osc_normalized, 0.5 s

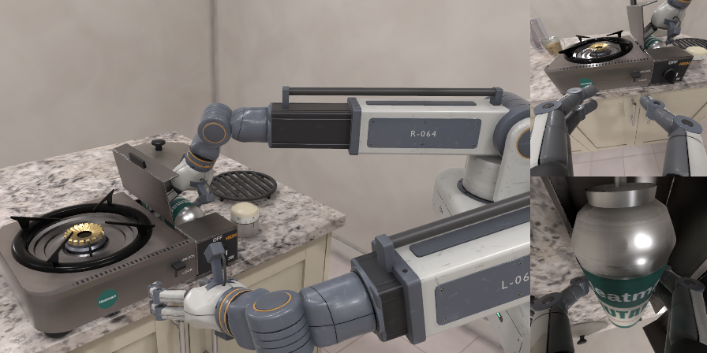R 701 -191 965, 42 -16 -89, 69 69 20, 66, tips 0 -42 146, 12 39 146, -12 42 147. L 602 126 1009, 62 -70 -36, -77 -62 -13, 59, tips 0 39 146, 12 -38 146, -12 -38 147. Camera 440 711 1457, 7 -91 -40, -100 -8 2

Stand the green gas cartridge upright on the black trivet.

[-0.005, -0.004, 0.115, -0.062, 0.060, -0.009, 0.24, 0.000, 0.056, -0.012, 0.000, -0.045, -0.006, 0.000, -0.002, 0.000, 0.000, -0.001, 0.000, 0.000, 0.000, 0.000, 0.05, 0.000, 0.000, 0.000, 0.000, 0.000, 0.000, 0.000, 0.000, 0.000]
